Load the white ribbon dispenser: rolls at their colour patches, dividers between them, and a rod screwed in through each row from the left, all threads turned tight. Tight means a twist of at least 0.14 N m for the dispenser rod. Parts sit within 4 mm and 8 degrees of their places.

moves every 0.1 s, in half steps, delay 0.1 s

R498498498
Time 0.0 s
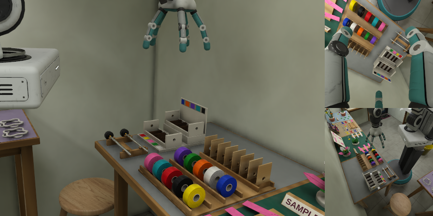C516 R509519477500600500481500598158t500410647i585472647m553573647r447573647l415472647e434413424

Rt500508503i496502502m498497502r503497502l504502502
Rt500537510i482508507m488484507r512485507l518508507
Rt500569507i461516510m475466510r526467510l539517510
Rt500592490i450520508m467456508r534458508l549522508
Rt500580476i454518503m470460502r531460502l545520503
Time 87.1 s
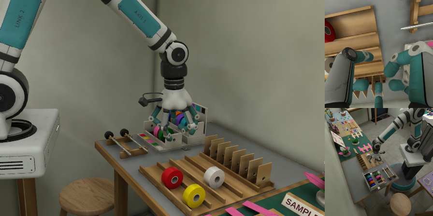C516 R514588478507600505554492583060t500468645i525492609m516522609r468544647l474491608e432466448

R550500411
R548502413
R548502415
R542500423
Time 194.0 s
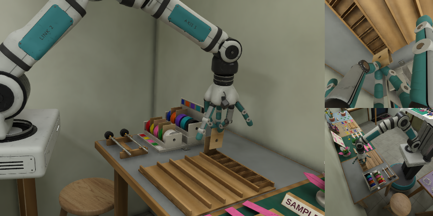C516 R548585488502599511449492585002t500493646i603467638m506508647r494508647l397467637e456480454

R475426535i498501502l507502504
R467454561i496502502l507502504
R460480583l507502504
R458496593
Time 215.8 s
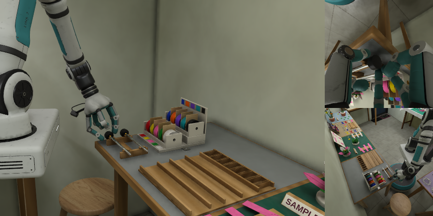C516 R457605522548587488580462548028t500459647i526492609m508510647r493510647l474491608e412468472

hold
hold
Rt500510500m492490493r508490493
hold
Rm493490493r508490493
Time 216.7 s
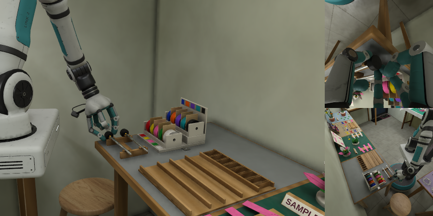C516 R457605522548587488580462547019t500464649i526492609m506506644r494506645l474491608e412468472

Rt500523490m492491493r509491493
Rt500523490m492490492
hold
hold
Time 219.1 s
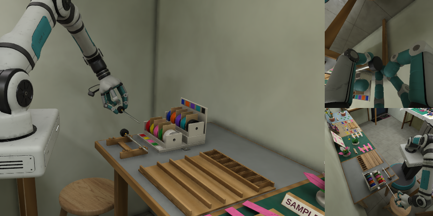C516 R461599585552584487578459546020t500468648i526492609m506509646r494510647l474491608e414494506

R530506505
R514500500
R504500498500500498500
hold
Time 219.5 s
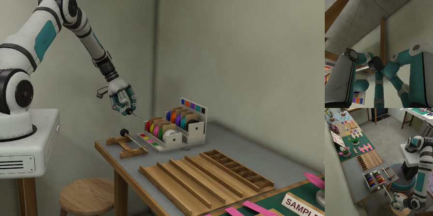C516 R468602588552584487578458546020t500468648i526492609m506509646r494510647l474491608e418497509

R498498498
hold
R500498492
R504498486498500498500
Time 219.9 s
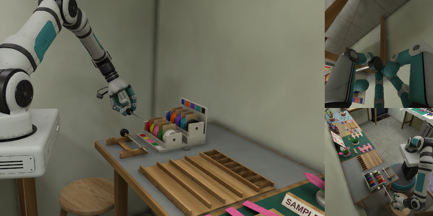C516 R468602588553584487578458546020t500468648i526492609m506509646r494510647l474491608e418497509

R508498482
R510498482
R510498480
R510496478
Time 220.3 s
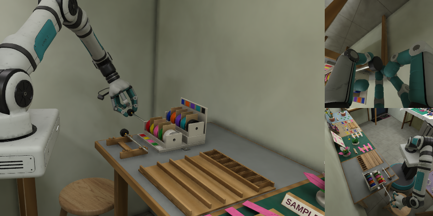C516 R470602585554583487578458547020t500468648i526492609m506509646r494510647l474491608e418496508

R515496472
R517498464
R521498458
R525496455
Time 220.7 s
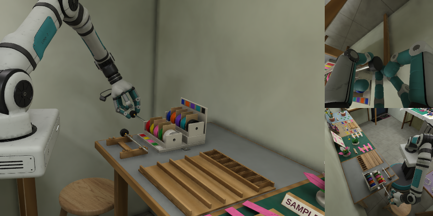C516 R474602578554583487578458547020t500468648i526492609m506509646r494510647l474491608e419493505

R525496453
R523498453
R525498453
R525498453
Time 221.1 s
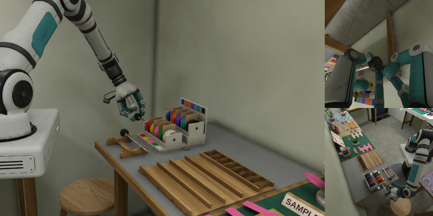C516 R480602568553583487578458547020t500468648i526492609m506509646r494510647l474491608e422488500

R525498453
R525498453
R525496453
R523496457
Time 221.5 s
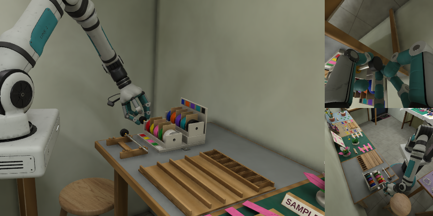C516 R486602559553583487578458547020t500468648i526492609m506509646r494510647l474491608e424484494

R519498464
R513498470
R511498476
R508498482
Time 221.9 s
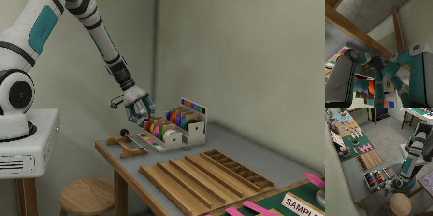C516 R490602551553583487578458547020t500468648i526492609m506509646r494510647l474491608e426481490

R506498484
R506496486
R502496490
R500498494
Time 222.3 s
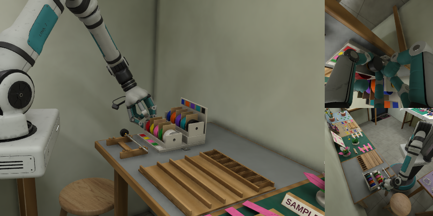C516 R491602549553583487578458547020t500468648i526492609m506509646r494510646l474491608e426480489

R500498496
hold
Rt500489500m500499500r501500500
Rt500489499m499500500r501500500
Rt500491498
Rt500491499m499500500r500499500
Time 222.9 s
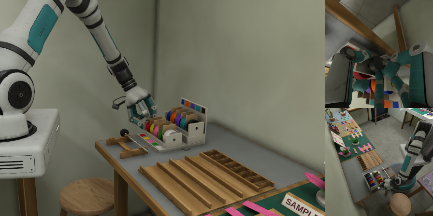C516 R492602549554583487578458547027t500460647i526492609m507510647r494510647l474491608e426480489

Rt500498500r500499500
Rt500501501r499499499
hold
Rr500498498
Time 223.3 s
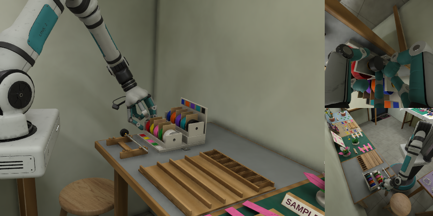C516 R492602549554583487578458547030t500457647i526492609m507511647r493511647l474491608e426480489

Rm499498499r501497497
Rm499497498r502496497
Rm499496498
Rm498496497r503496499
Rr504496499
R498498498498500500500m498496498r505496499
R496494502492504496500
R494492506488508492500
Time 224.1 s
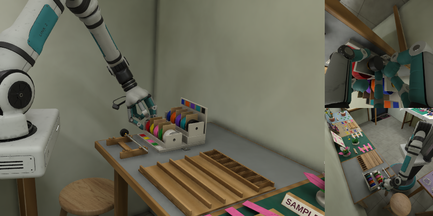C516 R492602549554583486578458547027t500459647i526492609m507509646r493509647l474491608e427480489

R492490508484510490500
R494486508484508492500m500501501r499502500
R510478506490506496500m499502501
R524470505
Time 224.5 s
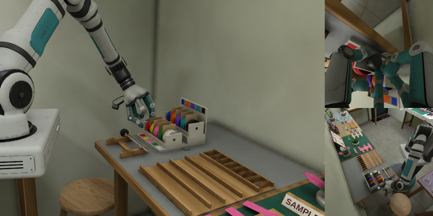C516 R491600550557578474578458547025t500459647i526492609m508507646r494507646l474491608e426484494

R516486498
R502506496t500506498
R498520496t500511496
R502524498t500513496
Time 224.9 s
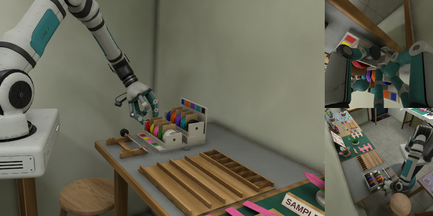C516 R493597551557577472579459546030t500456647i526492609m507510647r492510647l474491608e427485494

R508522502t500514496
R512520506t500513497
R498520498t500514497
R482514488t500513498
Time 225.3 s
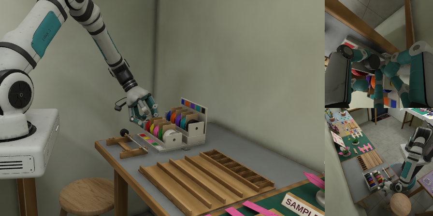C516 R493602550557577472579459546027t500459646i526492609m507510647r492510647l474491608e428487497

R480498486t500508500
R486482490t500497502
R486476492t500486503m499499499r500493497
R484474490t500482502m497497497r499489495
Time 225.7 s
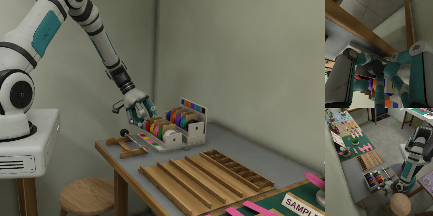C516 R491603549557577472578458546025t500470646i526492609m509512648r493514648l474491608e426486496

R478478488t500487501m496495496r500486494
R480484488t500498500m495492495r501487494
R514482506t500504499m496488494r502495498
R545480523500500500500t500505499m498486493r501505502
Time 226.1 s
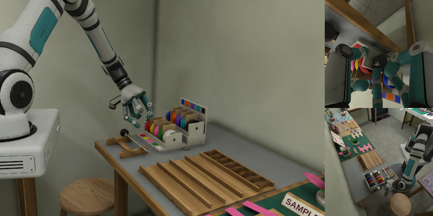C516 R488598547558577473578458546031t500454647i526492609m507515648r492502643l474491608e424482493

R536492519m500494498r500509504
R508508502t500502500m501502502r500509504
R498520498t500505500m501506503
R500526500t500508499
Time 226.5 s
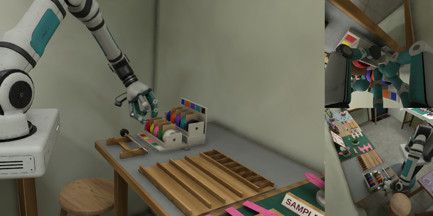C516 R494597550557577472578458546024t500456647i526492609m506503643r492506645l474491608e427485494

R508524502t500511498
R510520502t500513497m500502501
R496518494t500515496
R480514486t500515495
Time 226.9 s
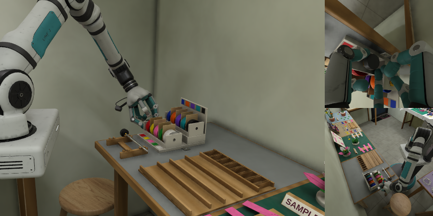C516 R494602551557577472578459546028t500458647i526492609m508509646r492509647l474491608e428487497

R478498486t500510495
R484482492t500500498
R486476492t500489501r500495498
R482474490t500480504m496497497r501491495
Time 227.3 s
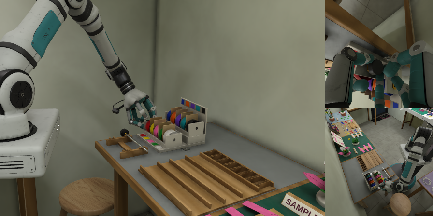C516 R491603549558577473578458546024t500470643i526492609m509512648r492514648l474491608e426486496

R478478488t500484504m494494495r502489494
R480484488t500496502m494490494r503489494
R514482506t500504500m496488493r502496498
R543480523t500506500m499486494r500504502
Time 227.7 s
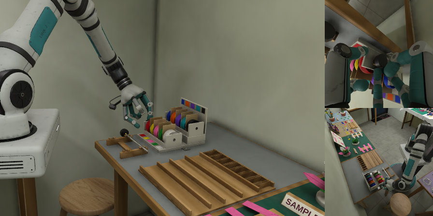C516 R488599547558577473578458546032t500452647i526492609m506514648r493505644l474491608e424482493

R536492519t500504500m501494498r499507504
R508508502m501502502r500508504
R498518496t500506499m500506503
R502526498t500509499
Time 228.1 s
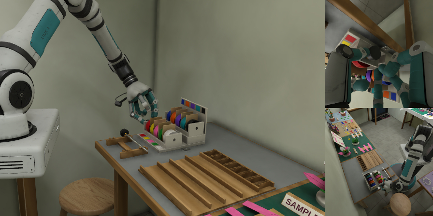C516 R493597550557577472578458546025t500456647i526492609m507503644r493508646l474491608e427485494

R508524502t500511498m500504502
R510520504t500513497
R496518496t500515496
R480514486t500516495m500501500
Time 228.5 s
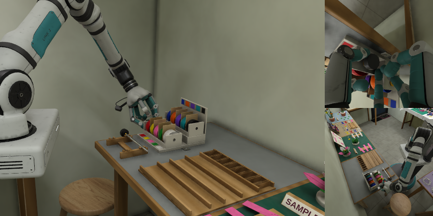C516 R494602551557577472578459546028t500458647i526492609m507509647r493510647l474491608e428487497

R476498485t500511495
R484484492t500500498
R492484494t500490501r500494498
R494490496t500480503m497497498r500490496
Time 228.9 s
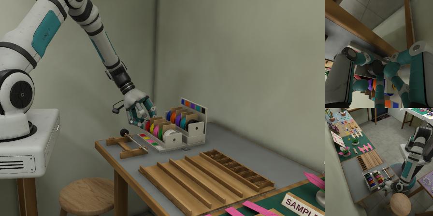C516 R491604549558577473578458546023t500471643i526492609m508511648r493514648l474491608e426486496

Rt500482504m495494496r500488494
Rt500495502m494492495r501487494
R494498496t500504501m493490494r502487493
R488490494t500507500m494490494r504488493
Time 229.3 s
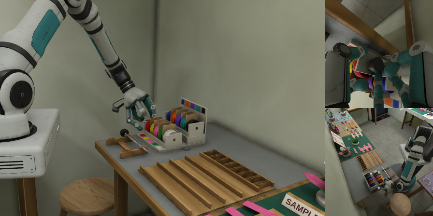C516 R491602549558577473578458546035t500452646i526492609m508512647r491511647l474491608e426485495

R482482490
R476482483
R478486486t500501500m503499500r506508502
R512484504m505497500r503512505
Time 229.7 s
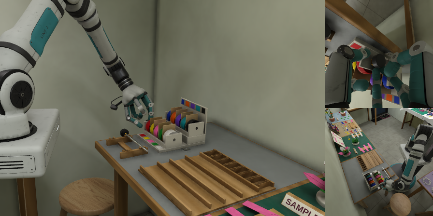C516 R489599548558577473578457546026t500458647i526492609m505512647r492502643l474491608e425483493

R544482521m507494499r500511505
R536492517m502497499r499503502
R508508502m498500500r498499500
R498520498t500504499m496502500
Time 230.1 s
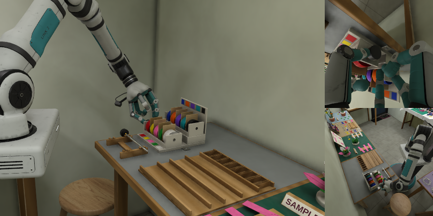C516 R494596550557577472578458546031t500457647i526492609m511508647r494512647l474491608e427484494

R502526500t500507499
R508524502t500509498
R510520502t500512497
R494518494t500515496
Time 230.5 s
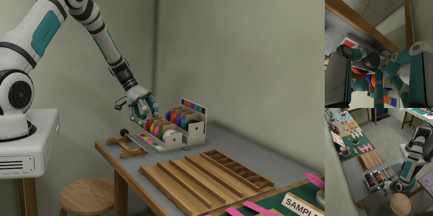C516 R494601550557577472578459546030t500457647i526492609m508510647r492510647l474491608e428487496

R478514486t500516495
R476498485t500511496
R484482492t500500499r501499499
R486476492t500489503r501494497
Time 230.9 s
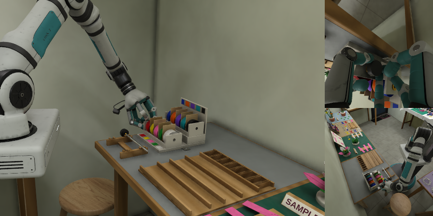C516 R492604549558577473578458546023t500470643i526492609m508511647r493514648l474491608e427486496

R484474490t500480504m497496497r501489495
R478480488t500485504m495493496r502487494
R480484488t500496501m494489494r503488494
R512480506t500504500m495488493r503493496
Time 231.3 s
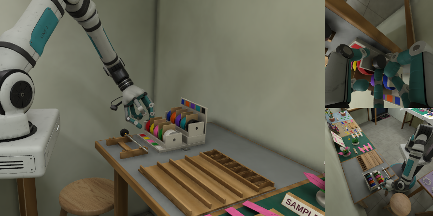C516 R490600547558577473578458546031t500457647i526492609m508514648r492509646l474491608e425483493

R543478523t500506499m498486493r501503501
R536492517m500494498r499508504
R508510502m501502502r499510505
R498520498t500505499m500505503
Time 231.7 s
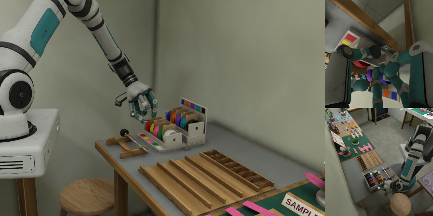C516 R494596550557577472578458546023t500457647i526492609m507503643r493503643l474491608e427484494

R502526498t500507499m500506502
R508524502t500509499m500504501
R510520504t500512498
R494518494t500515497
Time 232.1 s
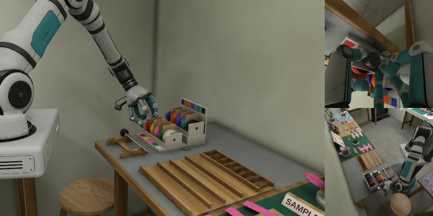C516 R493600550557577472578459546028t500457647i526492609m507508646r493509647l474491608e428486496

R478514486t500515496
R478498486t500510496
R484484490t500499498
R486476492t500489500r500494498
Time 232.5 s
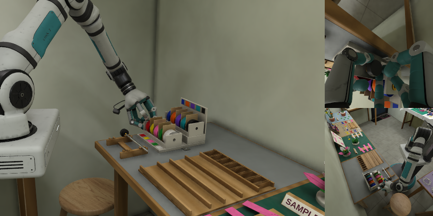C516 R492604549558577473578458546022t500470645i526492609m508510647r493512648l474491608e427486496

R484472490t500483502m497497498r500490496
R478478488t500486503m495493497r500487494
R480484488t500496502m495491496r501489494
R512482506t500503501m496489495r502495497
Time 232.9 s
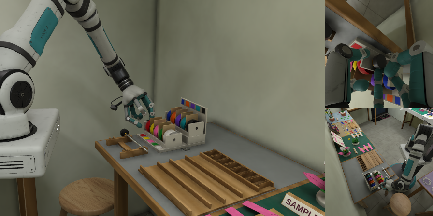C516 R489599547558577473578458546031t500456646i526492609m507514648r492506646l474491608e425483493

R543480523m497486493r501504502
R536492517t500503500m500494497r500508504
R508508502m501502501r500508504
R498518496t500505500m501506502
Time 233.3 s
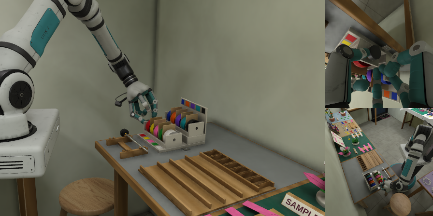C516 R494596550558577473578458546023t500457647i526492609m506504644r492503644l474491608e427484494

R502526498t500508499m501506503
R508524502t500510499r501501500
R510520504t500513498
R496518496t500515497
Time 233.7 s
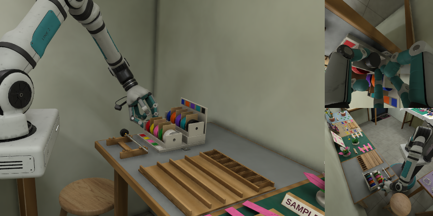C516 R494601550557577472578459546028t500457647i526492609m507509646r492509647l474491608e428486496

R478516486t500516495
R478498486t500510495
R486484490t500499497
R492484494t500488500m498500499r500494498
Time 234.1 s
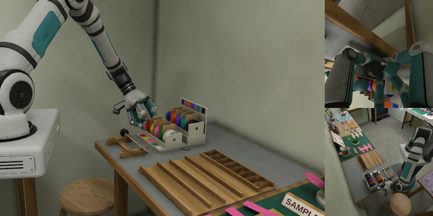C516 R492604549558577473578458546022t500470644i526492609m508510647r493513648l474491608e427486496

R494490496t500483502m496498497r499490496
Rt500485503m495497497r499487495
Rt500496503m495496496r499486494
R494496496t500503502m495494495r499486493
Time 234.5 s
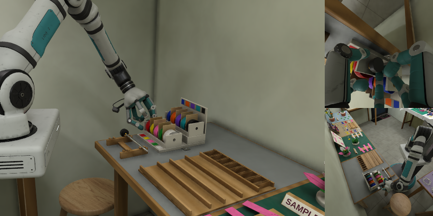C516 R491602548558577473578458546031t500457645i526492609m508512648r493512648l474491608e426485495

R488490492
R482484488
R476484483t500502500m502499501r502502501
R480486486m504497502r506507502
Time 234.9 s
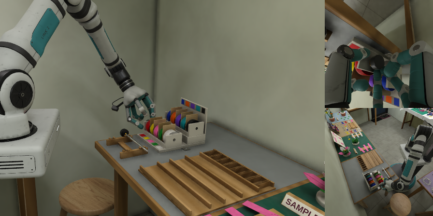C516 R490600548558577473578458546028t500458647i526492609m505511645r490505645l474491608e425484494

R512482506m505491500r505509504
R543478523m503488498r501504502
R536492519m499494498r498500500
R508510502m497501499
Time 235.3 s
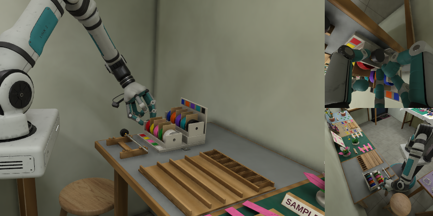C516 R493596549558577473578458546028t500459647i526492609m511507647r495512647l474491608e426484493

R498520498t500504499m497504500r499499499
R502524500t500507498m498504500
R508522502t500509497m499503500
R510520504t500512496r500499500
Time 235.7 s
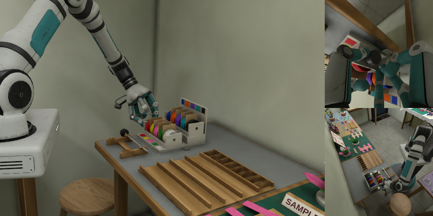C516 R493599550557577472578459546028t500457647i526492609m508507647r493510647l474491608e427486495

R494520496t500514496
R478516486t500516496
R478498486
R484482490t500501501
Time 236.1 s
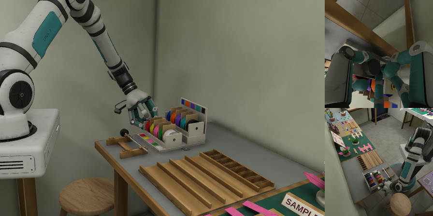C516 R493604549558577472578458546022t500468644i526492609m507509647r493511647l474491608e427487496

R486476492t500490503r499494498
R482472490t500481504m497497498r498490496
R478478486t500482503m495494496r498487495
R480484488t500494501m494490495r499488494
